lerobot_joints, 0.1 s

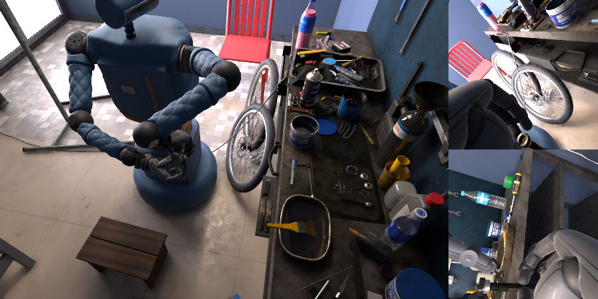R joints 67 -7 -75 68 -69 15 -123, 502 312 85, -42 88 22, 77 47 -43, 0, tips 17 36 108, 24 52 109, 6 45 63, -14 43 56. L joints 131 36 -121 84 128 -115 -158, 506 307 140, 0 0 -100, 94 -33 0, 24, tips 17 -26 123, 25 -67 124, 6 -67 124, -13 -41 67. Torso joints 214. Camera 1057 563 876, -63 -13 -76, -20 98 0
{"right_j1.pos": 67.3, "right_j2.pos": -7.5, "right_j3.pos": -74.8, "right_j4.pos": 67.6, "right_j5.pos": -69.3, "right_j6.pos": 15.2, "right_j7.pos": -122.6, "right_grip.pos": 0, "right_thumb_x.pos": 16.7, "right_thumb_y.pos": 36.1, "right_thumb_z.pos": 107.6, "right_index_x.pos": 24.4, "right_index_y.pos": 52.0, "right_index_z.pos": 108.6, "right_middle_x.pos": 5.6, "right_middle_y.pos": 45.0, "right_middle_z.pos": 63.4, "right_ring_x.pos": -13.6, "right_ring_y.pos": 43.1, "right_ring_z.pos": 56.4, "left_j1.pos": 131.3, "left_j2.pos": 36.3, "left_j3.pos": -121.3, "left_j4.pos": 84.1, "left_j5.pos": 127.6, "left_j6.pos": -114.8, "left_j7.pos": -158.1, "left_grip.pos": 25, "left_thumb_x.pos": 16.6, "left_thumb_y.pos": -26.5, "left_thumb_z.pos": 123.4, "left_index_x.pos": 25.3, "left_index_y.pos": -66.5, "left_index_z.pos": 124.3, "left_middle_x.pos": 5.6, "left_middle_y.pos": -67.2, "left_middle_z.pos": 124.2, "left_ring_x.pos": -13.1, "left_ring_y.pos": -40.6, "left_ring_z.pos": 66.9, "t1.pos": 213.9}

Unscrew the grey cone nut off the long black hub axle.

{"right_j1.pos": 67.4, "right_j2.pos": -7.4, "right_j3.pos": -74.9, "right_j4.pos": 67.7, "right_j5.pos": -69.3, "right_j6.pos": 15.1, "right_j7.pos": -122.4, "right_grip.pos": 0, "right_thumb_x.pos": 21.5, "right_thumb_y.pos": 50.9, "right_thumb_z.pos": 101.6, "right_index_x.pos": 23.4, "right_index_y.pos": 33.3, "right_index_z.pos": 90.7, "right_middle_x.pos": 5.6, "right_middle_y.pos": 45.0, "right_middle_z.pos": 63.4, "right_ring_x.pos": -13.5, "right_ring_y.pos": 43.1, "right_ring_z.pos": 56.4, "left_j1.pos": 131.4, "left_j2.pos": 36.5, "left_j3.pos": -121.2, "left_j4.pos": 84.4, "left_j5.pos": 127.6, "left_j6.pos": -114.8, "left_j7.pos": -157.8, "left_grip.pos": 18, "left_thumb_x.pos": 16.6, "left_thumb_y.pos": -31.5, "left_thumb_z.pos": 123.4, "left_index_x.pos": 25.3, "left_index_y.pos": -62.5, "left_index_z.pos": 124.3, "left_middle_x.pos": 5.6, "left_middle_y.pos": -63.2, "left_middle_z.pos": 124.2, "left_ring_x.pos": -13.2, "left_ring_y.pos": -40.6, "left_ring_z.pos": 67.0, "t1.pos": 213.9}
